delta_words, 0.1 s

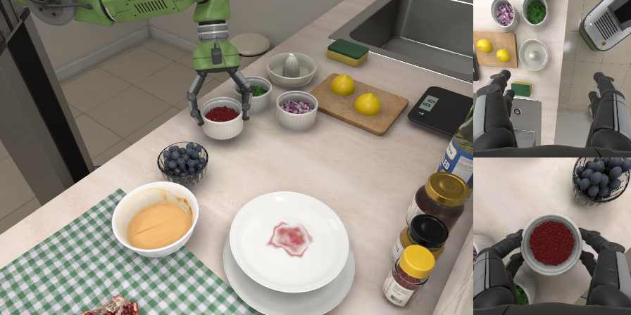R -44 480 617, 6 89 -45, -99 0 -14, 76, tips 18 -47 147, 18 44 147, -18 44 147, -18 -45 147. L 68 280 924, 1 99 -15, -79 10 60, 126, tips 18 74 147, 18 -74 147, -18 -74 147, -18 74 147. Camera 530, -2 70 71, 100 3 0

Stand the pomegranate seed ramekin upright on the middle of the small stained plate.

R right 8 up 40 near 26 ccw 2 close 15t500523497i500465492m500464492r500536492 L right 0 tipaway 0
